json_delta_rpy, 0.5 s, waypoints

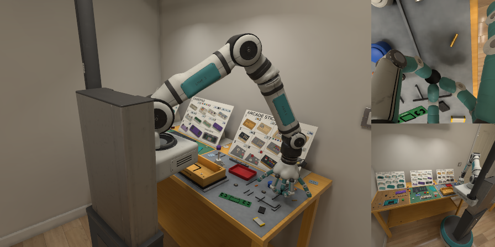R 481 -313 889, -1 4 -100, -97 -24 0, 19, tips 0 -18 133, 103 -34 137, 10 14 133, -10 15 133, -102 -33 138. Base. Camera -395 -574 1465, 69 65 -31, 69 -72 1

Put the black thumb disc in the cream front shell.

{"arm": {"position": {"x": -5.6, "y": 50.9, "z": 31.0}, "rotation": {"roll": 0.2, "pitch": -0.6, "yaw": 17.5}, "grip": 0.02, "thumb": {"thumb_x": 0.0, "thumb_y": 2.6, "thumb_z": -1.6}, "index": {"index_x": -0.5, "index_y": 0.3, "index_z": 0.4}, "middle": {"middle_x": -1.3, "middle_y": -1.3, "middle_z": -1.0}, "ring": {"ring_x": 1.2, "ring_y": -1.5, "ring_z": -1.3}, "little": {"little_x": 0.4, "little_y": 0.0, "little_z": 0.3}}, "base": {"forward": -0.1, "left": 0.0, "turn_left": 0.0}}
